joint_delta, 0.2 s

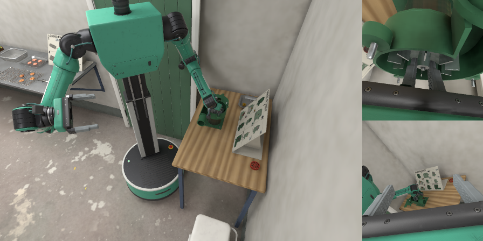R joints 18 37 7 118 -62 79 -20, 481 -226 647, 9 99 -11, 91 -13 -40, 110. L joints -34 24 5 109 -7 -102 -52, 159 508 132, -38 52 -77, -83 -56 3, 20. Torso joints 920. Base. Camera 1106 -127 1151, -65 25 -72, 37 93 -2

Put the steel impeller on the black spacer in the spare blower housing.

L503500497494499500500480 B500500500
